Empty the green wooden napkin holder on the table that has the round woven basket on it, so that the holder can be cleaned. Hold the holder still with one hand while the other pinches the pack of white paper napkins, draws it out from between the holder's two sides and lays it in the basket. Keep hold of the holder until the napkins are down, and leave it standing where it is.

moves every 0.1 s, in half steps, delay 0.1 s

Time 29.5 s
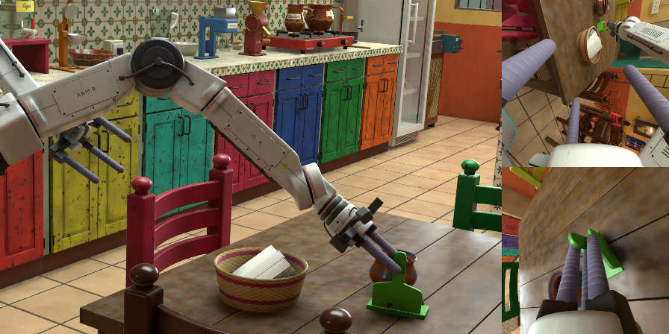C514 R583646647576557469463500407014e454553671 L431614710583547470544412484116e307530771

hold
hold
hold
hold
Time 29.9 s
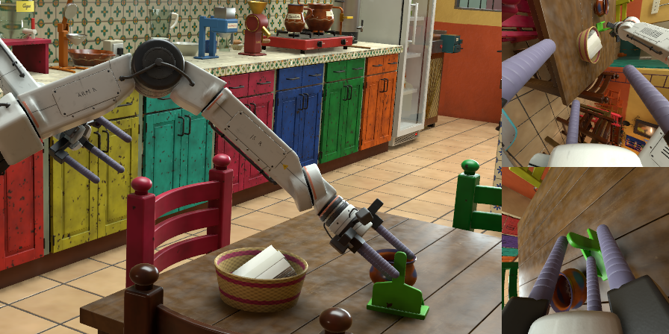C514 R583646647576557469463500407054e454553671 L431614710583547470544412484116e307530771

R494492500
R477480508
R457466517
R440448523
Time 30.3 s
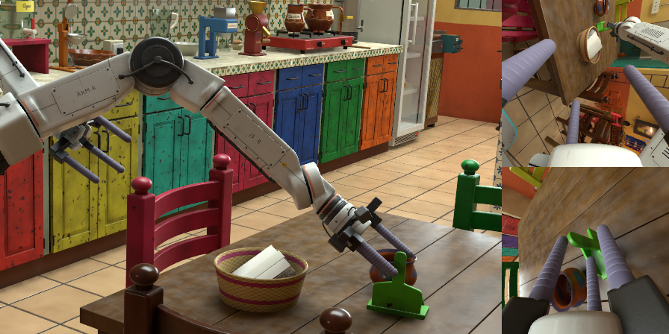C514 R581644648576557469463500407054e450549676 L431614710583547470544412484116e307530771

R434434523500500500526
R437420522
R445412518500500502540
R456410513500500502536
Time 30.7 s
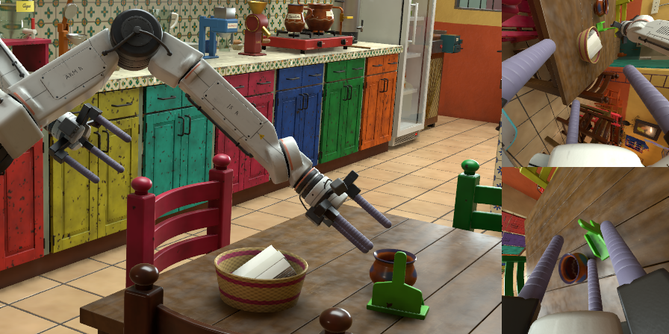C514 R568629653577557470463500407088e437532678 L431614711583547469544412484116e307530771

R467420508
R481450505
hold
hold
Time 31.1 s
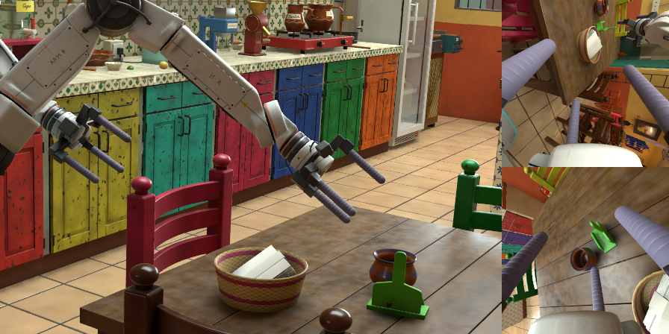C514 R562615655576557470463500407115e432523671 L431613710583547470544412484116e307530771

hold
hold
hold
R496494499
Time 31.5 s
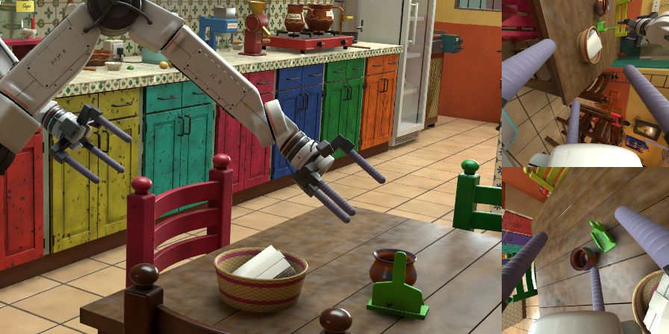C514 R562616655576557470463500407115e432523671 L431614710583547470544412484116e307530771

R496494501
hold
hold
hold
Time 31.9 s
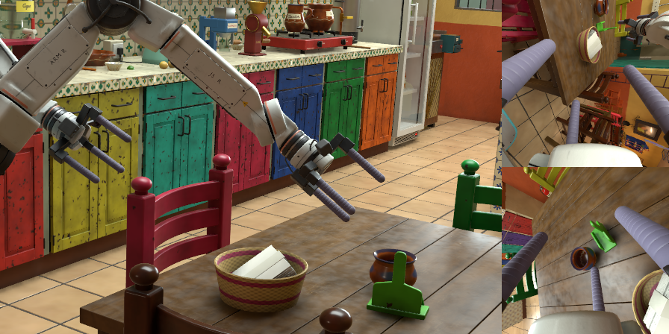C514 R562615655576557470463500407115e432523671 L431614710583547470544412484116e307530771

hold
hold
hold
hold
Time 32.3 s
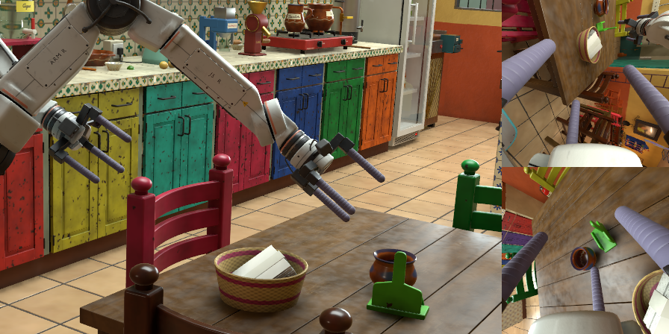C514 R562615655576557470463500407115e432523671 L431614710583547470544412484116e307530771

hold
hold
hold
hold
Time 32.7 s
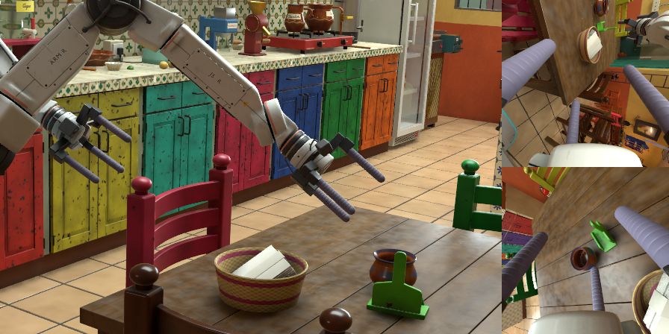C514 R562615655576557470463500407115e432523671 L431614710583547470544412484116e307530771

done
